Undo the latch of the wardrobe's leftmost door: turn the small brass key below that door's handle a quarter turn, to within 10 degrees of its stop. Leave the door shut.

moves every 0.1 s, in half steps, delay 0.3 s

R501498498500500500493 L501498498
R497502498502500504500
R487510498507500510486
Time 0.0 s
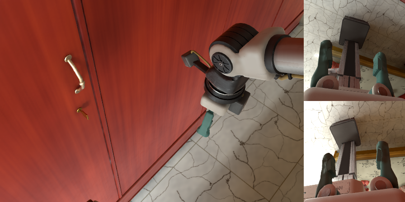C558 R534647333500600500556500583072e583558284 L483657270500600500557500582072e525561219

R472520497513502520500
R455528496520504530492
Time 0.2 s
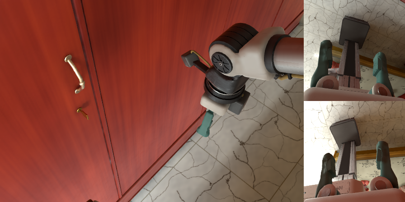C558 R533647333500600500556500583072e583558284 L483657270500600500557500582072e525561219

R441538496526504539500
R431542498529502544493
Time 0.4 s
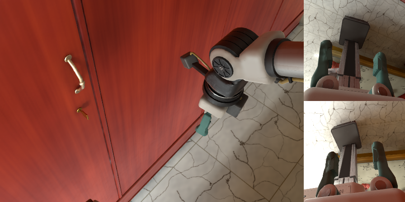C558 R531649333495600503557500582058e583558284 L483657270500600500557500582072e525561219

R427542500531502548500
R427542500531504548493
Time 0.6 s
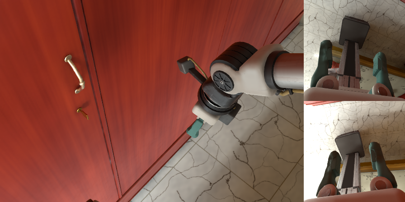C558 R526653333483598511558500582050e583558283 L483657270500600500557500582072e525561219

R429540504531506546500
R431534506532506544500
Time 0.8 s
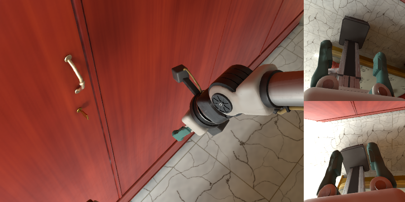C558 R518658333468592522558501581043e581558284 L483657269500600500557500582072e525561219

R429532504532504544500
R432530507532504541500e421552566
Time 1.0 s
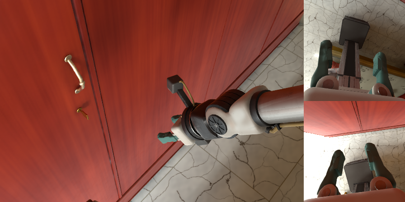C558 R510663334454583532560502580036e577559287 L483657269500600500557500582072e525561220

R433528510531504538500
R436526512532506537500
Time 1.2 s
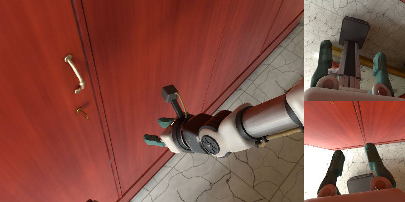C558 R503666335443570542561502579036e571562293 L483657270500600500557500582072e525561219

R438526513531506536500
R441524516530506533500
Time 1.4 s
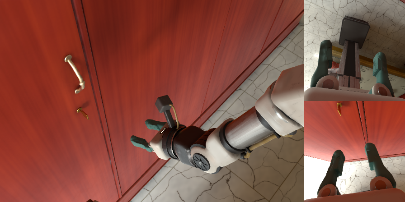C558 R495670336435557550562502579036e562567299 L483657270500600500557500582072e525561219

R442522517529506532500
R444518518526506529500
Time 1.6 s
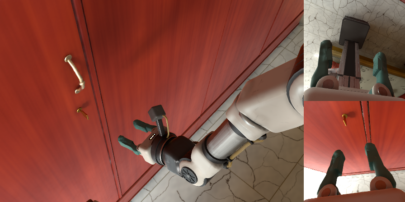C558 R488673338430542557563501577036e553575305 L483657270500600500557500582072e525561219

R450514517524504525500
R458512516519502522500
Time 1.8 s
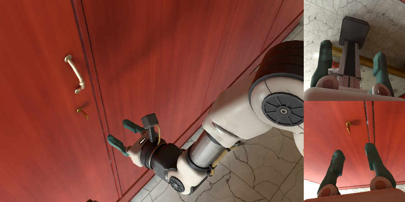C558 R482675340427527563565500576036e545584308 L483657270500600500557500582072e525561219

R472508511514502515500
R482504507509502512500
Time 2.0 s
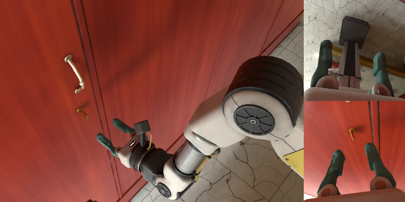C558 R476677342426514566567500574036e539593310 L483657270500600500557500582072e525561219

R490502503505500506500
R497500500
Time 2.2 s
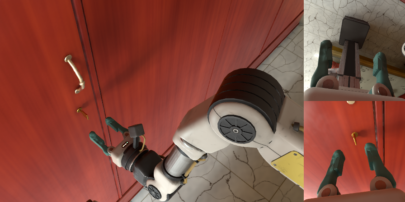C558 R471679344426505567567500574036e536600310 L483657270500600500557500582072e525561219

hold
hold
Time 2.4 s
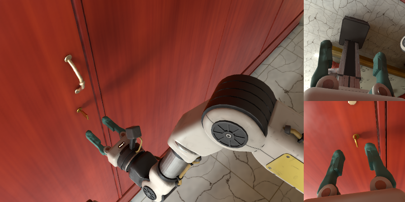C558 R470679345427500568568500573036e534604310 L483657270500600500557500582072e525561219

hold
hold
hold
